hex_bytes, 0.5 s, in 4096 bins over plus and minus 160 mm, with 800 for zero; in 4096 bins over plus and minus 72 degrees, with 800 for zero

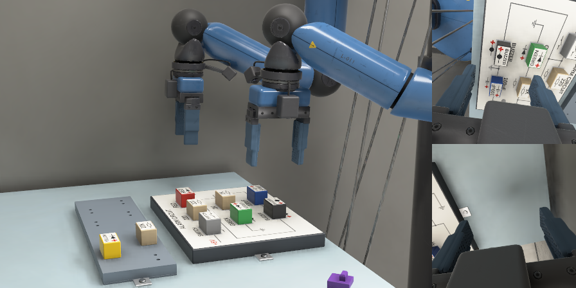R -64 278 1349, -4 100 -1, -22 0 97, 94. L 101 267 1096, -6 100 2, -95 -5 -31, 76. Camera 1197, 0 22 98, 100 0 0

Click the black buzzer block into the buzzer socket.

done
